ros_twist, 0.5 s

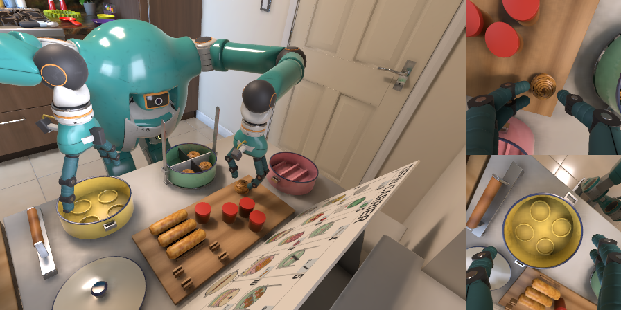R 394 -263 906, 0 0 -100, -65 76 0, 126, tips 0 -75 145, 12 74 146, -12 74 146. L 527 69 853, 1 0 -100, -96 -28 -1, 38, tips 0 28 146, 12 -27 147, -12 -27 147. Camera 862 -325 1283, -58 58 -57, 64 76 12

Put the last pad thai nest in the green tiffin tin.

right_twist: {linear: {x: 0.000, y: 0.000, z: 0.000}, angular: {x: 0.00, y: 0.00, z: 0.00}}
right_gripper: {position: 0.126}
right_thumb: {thumb_x: 0.000, thumb_y: 0.000, thumb_z: 0.000}
right_index: {index_x: 0.000, index_y: 0.000, index_z: 0.000}
right_middle: {middle_x: 0.000, middle_y: 0.000, middle_z: 0.000}
left_twist: {linear: {x: 0.001, y: 0.001, z: -0.026}, angular: {x: 0.00, y: 0.00, z: 0.00}}
left_gripper: {position: 0.032}
left_thumb: {thumb_x: 0.000, thumb_y: -0.010, thumb_z: 0.000}
left_index: {index_x: 0.000, index_y: 0.010, index_z: 0.000}
left_middle: {middle_x: 0.000, middle_y: 0.008, middle_z: 0.000}
